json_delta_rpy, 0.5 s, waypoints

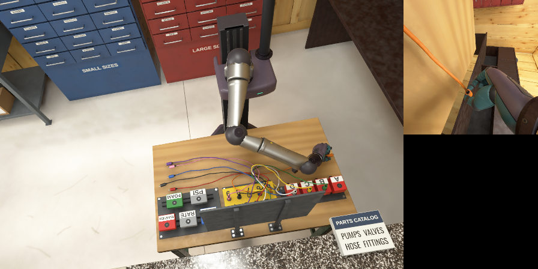R 447 381 50, 9 76 -65, -99 12 0, 4, tips 15 33 124, 16 61 125, 7 44 65, -10 41 58, -21 41 53. Base. Camera 1012 -174 1408, -51 -4 -86, 12 99 -12

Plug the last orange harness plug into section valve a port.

{"arm": {"position": {"x": 4.1, "y": 26.8, "z": 55.2}, "rotation": {"roll": -6.9, "pitch": -0.1, "yaw": 10.2}, "grip": 0.00, "thumb": {"thumb_x": 0.8, "thumb_y": 5.8, "thumb_z": -1.6}, "index": {"index_x": 0.9, "index_y": -6.0, "index_z": -1.7}, "middle": {"middle_x": -0.1, "middle_y": 0.0, "middle_z": -0.1}, "ring": {"ring_x": -0.1, "ring_y": -0.7, "ring_z": 0.2}, "little": {"little_x": 0.3, "little_y": 0.0, "little_z": -0.1}}, "base": {"forward": -0.1, "left": -0.1, "turn_left": 0.0}}
